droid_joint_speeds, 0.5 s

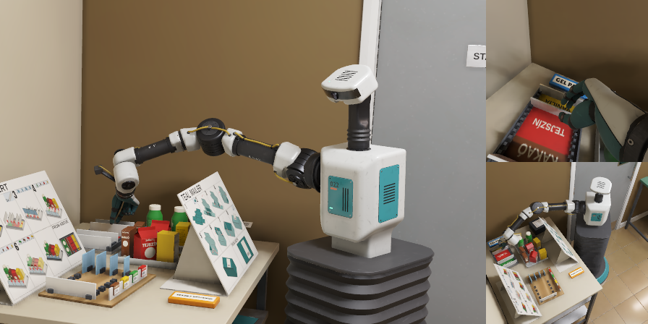R joints -39 111 51 -94 69 -49, 318 -785 930, 17 -32 -93, -82 -58 5, 14, tips 15 32 125, 23 62 125, 6 62 125, -10 40 63, -21 39 58. Torso joints 286. Base. Camera 1541 1116 1470, -68 -72 -14, -73 69 5

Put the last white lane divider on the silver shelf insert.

[0.17, 0.25, 0.28, 0.14, 0.58, 0.66, 0.85, 0.000, 0.000, 0.000, 0.000, 0.000, 0.000, 0.000, 0.000, 0.000, 0.000, 0.000, 0.004, 0.000, 0.000, 0.002, 0.000, 0.000, 0.000, 0.000]
